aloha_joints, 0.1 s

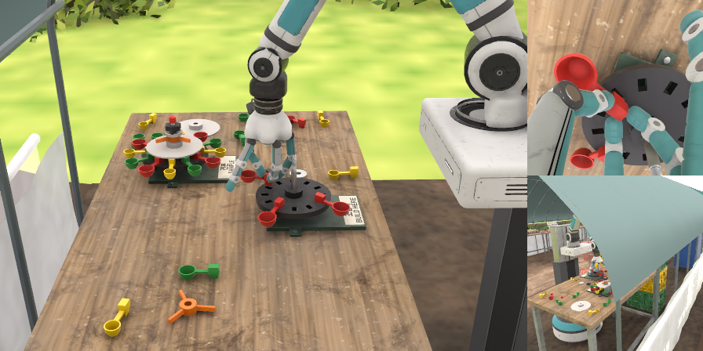R joints 16 27 123 0 30 -164, 477 -123 86, 0 0 -100, -84 54 0, 17, tips 0 -15 145, 89 -29 145, 12 15 146, -10 11 145, -100 -32 140. Torso joints 725. Base. Camera 491 1125 722, 0 -89 -46, -100 1 -1
[0.286, 0.476, 2.139, -0.003, 0.525, -2.856, 0.11, 0.000, -0.015, 0.145, 0.089, -0.029, 0.145, 0.012, 0.015, 0.146, -0.010, 0.011, 0.145, -0.100, -0.032, 0.140, 0.725, 0.000, 0.000, 0.000]

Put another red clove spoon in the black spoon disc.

[0.285, 0.484, 2.137, -0.004, 0.519, -2.800, 0.01, 0.000, -0.009, 0.141, 0.089, -0.029, 0.145, 0.007, 0.007, 0.142, -0.007, 0.009, 0.144, -0.100, -0.032, 0.140, 0.725, 0.000, 0.000, 0.000]
